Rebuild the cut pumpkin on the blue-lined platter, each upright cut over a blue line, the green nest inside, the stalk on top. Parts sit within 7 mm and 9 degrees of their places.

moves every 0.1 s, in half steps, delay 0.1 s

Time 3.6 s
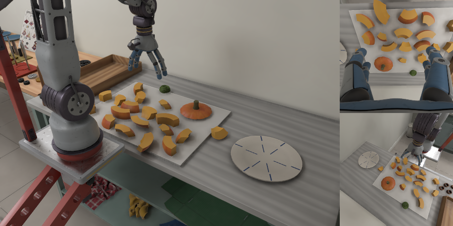C533 R477617515500600500416500555126t518426647i518574647m482574647r482426647e424504453

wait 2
R500502500e504494504
Re508486508
Re512478512
Re515474513
R502502502e517472515
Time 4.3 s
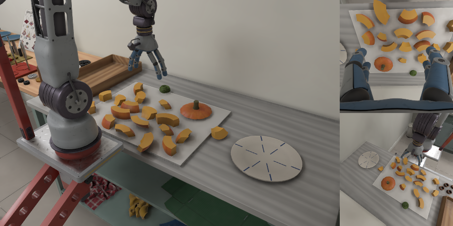C533 R477617514500600500416500555126t518426647i518574647m482574647r482426647e426502455

R502502502e519470517
Re519468519
Re519466517
Re519468519
R500500500e519470517
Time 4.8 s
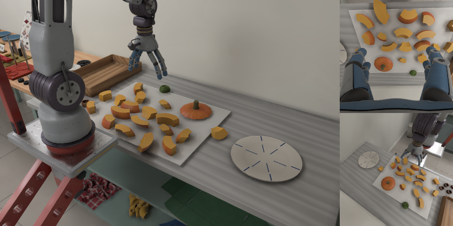C533 R477618515500600500416500555126t518426647i518574647m482574647r482426647e430494459

Re517472517
Re515476513
R500500500e512482512
R500498500e508486508
Re504490504
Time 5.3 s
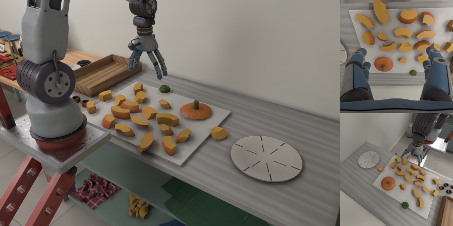C533 R477618515500600500416500555126t518426647i518574647m482574647r482426647e434487463

hold
hold
hold
hold
hold
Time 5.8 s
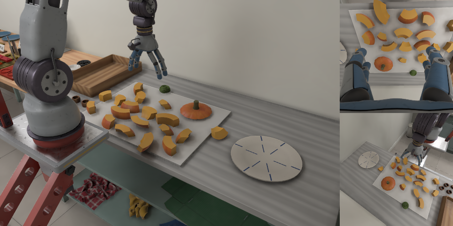C533 R477617515500600500416500555126t518426647i518574647m482574647r482426647e435486464

R490488504
R480476511
R469458517
R463448521
R465452519500502500500
R475466515
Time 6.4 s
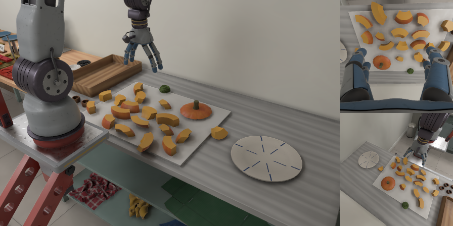C533 R472610518500600500416500555126t518426647i518574647m482574647r482426647e429484460

R486482507
hold
hold
hold
R500496498e502494502
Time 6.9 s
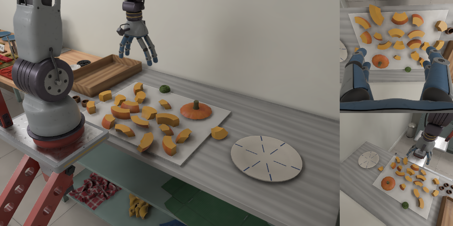C533 R468605519500600500417500556126t518426647i518574647m482574647r482426647e426483458

R498484496e498484498
R496472496e496476496
R500474500e498478498
R504484506
hold
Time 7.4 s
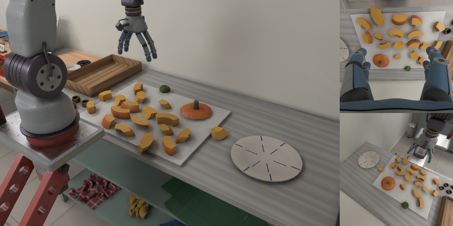C533 R468600519500600500417500556126t518426647i518574647m482574647r482426647e426479457

hold
hold
hold
hold
B500493500
B500478500
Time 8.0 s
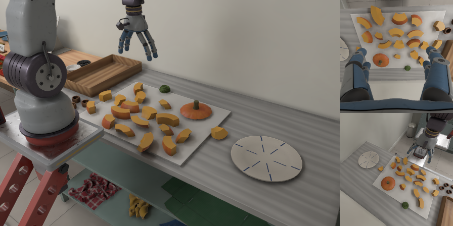C533 R468600520500600500417500556126t518426647i518574647m482574647r482426647e426479458

B500462500
B500451500
B500450500
B500458500
B500474500
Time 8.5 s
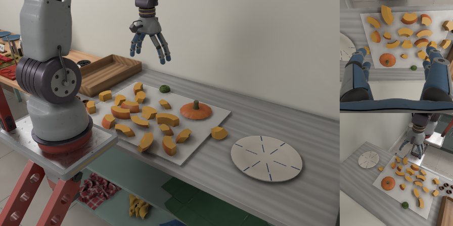C533 R483600509500600500417500556126t518426647i518574647m482574647r482426647e441479447

hold
hold
hold
hold
hold
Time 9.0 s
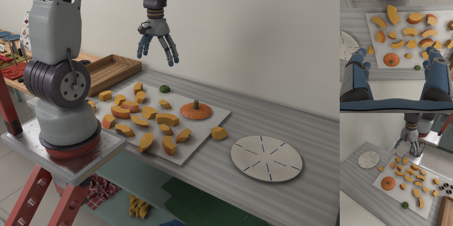C533 R489600506500600500417500556126t518426647i518574647m482574647r482426647e447479444

hold
R501498516
R501496534t500502500i500499500m500499500r500501500
R500498562500502500500i500498501m500498501r500502501
R501504584500506500500t500507502i500489503m500489503r500511503
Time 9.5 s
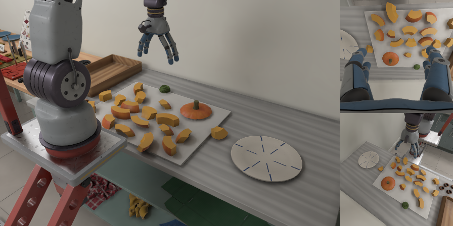C533 R489600510500600500417500556126t518427647i518573647m482573647r482427647e447479446

R502518602500508500500t500502500i500498500m500498500r500502500
R502528606500508500500t500503500i500498499m500498499r500502499
R502538606500506500500t500502499i500500498m500500498r500500498
R502544604502506500500t500504499i500497499m500497499r500503499
R502552600502508500500i500497499m500497499r500503499
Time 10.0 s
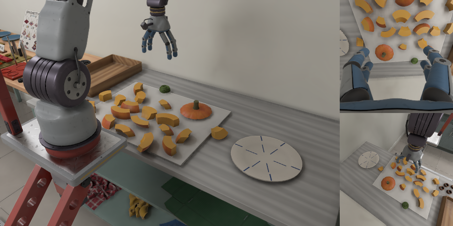C533 R489606536500600499421501561118t518433647i518567647m482567647r482433647e453488464

R502556596502508500500t500504500i500495500m500495500r500505500
R501562592502506500500t500507500i500496500m500496500r500504500
R501564590502506500500t500509500i500494500m500494500r500506500
R501570588502508500500t500509500i500492500m500492500r500508500
R501574586500508500500t500507500i500495500m500495500r500505500
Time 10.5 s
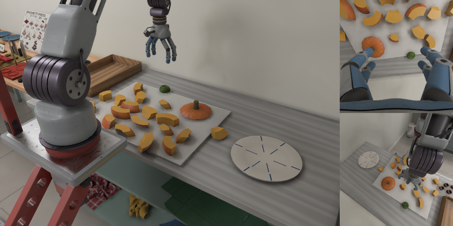C533 R489621560500600500425500566101t518443647i518560647m482560647r482440647e458504486

R501578580502508500500t500506500i500495500m500495500r500505500
R503580578502506500500t500505500i500494500m500494500r500506500
R501584574502506500500t500505500i500491500m500491500r500509500
R501588572500508500500t500506500i500495500m500495500r500505500
R502590566502508500500t500506500i500495500m500495500r500505500
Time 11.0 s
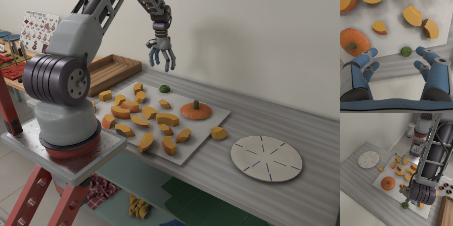C533 R489640579500600500428500570084t518451647i518551647m482551647r482449647e461527503

R502592562502506500500i500495500m500495500r500505500
R500592554502506498500t500498500i500495500m500495500r500505500
R500586548502506498500t500499500i500496500m500496500r500504500
R501566534502506500500t500501500
R503546522t500504500i500493500m500493500r500507500
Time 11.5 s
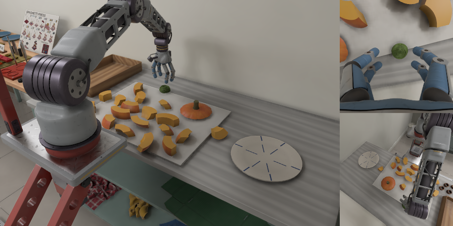C533 R489665595500600500433500575073t518455647i518544647m482544647r482456647e462555515

R500522510t500509500i500485499m500485499r500515499
Rt500501500i500499500m500499500r500501500
Rt500498500i500505500m500505500r500495500
hold
hold
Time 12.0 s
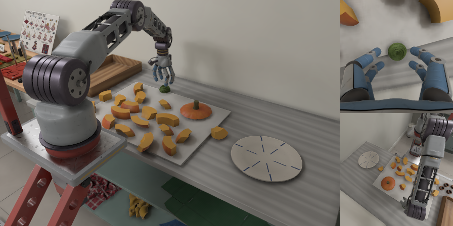C533 R489669597500600500434500575065t518459647i518540647m482540647r482460647e462563517

R500516502
R498530504t500502500i500498500m500498500r500502500
R498540504t500505500i500495500m500495500r500505500
R498534502t500505500
R500524500t500505500i500495500m500495500r500505500
